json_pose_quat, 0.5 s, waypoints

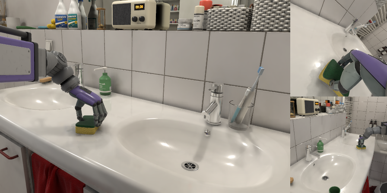R 303 490 866, 0 0 -100, 99 -10 0, 44, tips 16 14 122, 21 74 123, 3 73 123, -12 69 120, -28 69 108. Camera 371 -249 1162, 15 95 -27, 99 -15 3
{"arm": {"position": [0.303, 0.490, 0.866], "rotation": [0.002, -0.742, -0.670, 0.001], "gripper": 0.044, "thumb": [0.016, 0.014, 0.122], "index": [0.021, 0.074, 0.123], "middle": [0.003, 0.073, 0.123], "ring": [-0.012, 0.069, 0.120], "little": [-0.028, 0.069, 0.108]}}

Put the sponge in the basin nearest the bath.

{"arm": {"position": [0.316, 0.488, 0.865], "rotation": [-0.001, -0.742, -0.670, -0.001], "gripper": 0.029, "thumb": [0.015, 0.023, 0.122], "index": [0.021, 0.072, 0.123], "middle": [0.004, 0.071, 0.121], "ring": [-0.012, 0.066, 0.120], "little": [-0.028, 0.068, 0.108]}}
